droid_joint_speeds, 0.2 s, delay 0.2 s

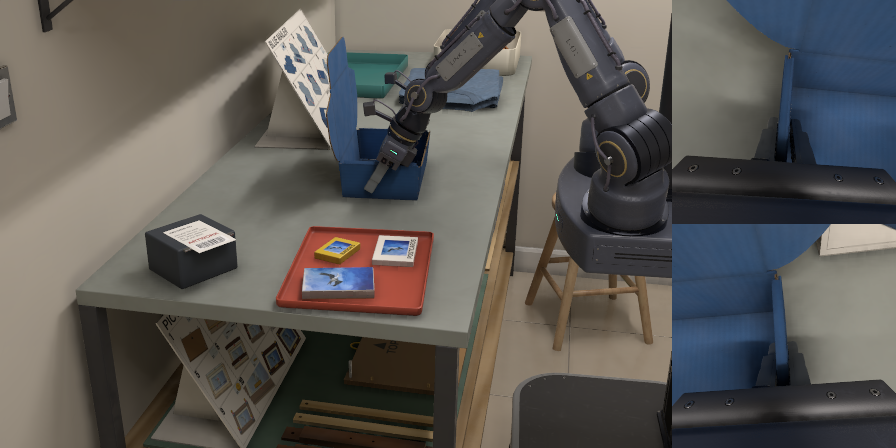R joints -31 41 -35 108 7 4 -5, 566 -176 861, 55 1 -83, 2 -100 0, 9. L joints -48 52 -38 99 -6 15 29, 564 56 861, 50 2 -87, 3 -100 0, 14. Torso joints 465. Base. Camera 284 1783 1540, 19 -90 -40, -98 -19 -2

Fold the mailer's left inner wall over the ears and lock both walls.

[0.00, 0.00, 0.00, 0.00, 0.00, 0.00, 0.00, 0.93, 0.00, 0.00, 0.00, 0.00, 0.00, 0.00, 0.00, 1.00, 0.000, 0.000, 0.000, 0.00]
